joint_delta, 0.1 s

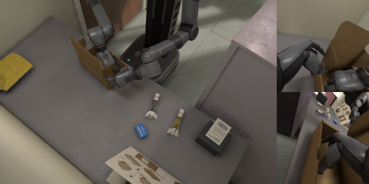R joints 34 21 -53 91 45 -55 -8, 534 69 15, 2 2 -100, 41 91 2, 68, tips 17 -13 121, 28 100 125, 6 44 75, -13 41 67. L joints 13 21 -1 100 66 -62 24, 613 146 146, -4 -84 -54, -100 5 0, 27, tips 12 -17 123, 26 -77 125, 6 -44 70, -13 -39 62. Torso joints 651. Base. Camera 1022 601 1146, -37 -26 -89, -59 81 1

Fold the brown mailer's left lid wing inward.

R501494491481500502494485t500505501i499490502m500500500r500500500 L534513508457549473462506t507506501i500497500m500501504r500499505 B500500500
